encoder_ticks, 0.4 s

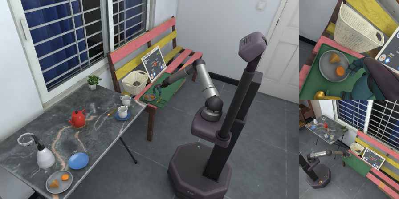R joints 50 71 27 75 -74 9 41, 620 -325 572, -1 0 -100, 95 -32 0, 46, tips 14 16 124, 24 78 126, 6 77 126, -10 40 66, -21 39 59. Torso joints 501. Base. Camera -5 1182 1771, 33 -71 -62, -88 -47 7
2622,2851,2357,2898,1206,2148,2519,46,14,16,124,24,78,126,6,77,126,-10,40,66,-21,39,59,501,0,0,2048

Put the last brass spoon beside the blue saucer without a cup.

2853,2963,2671,2921,1280,2297,2007,46,14,15,124,24,78,126,6,77,126,-10,40,66,-21,39,59,501,0,0,2048
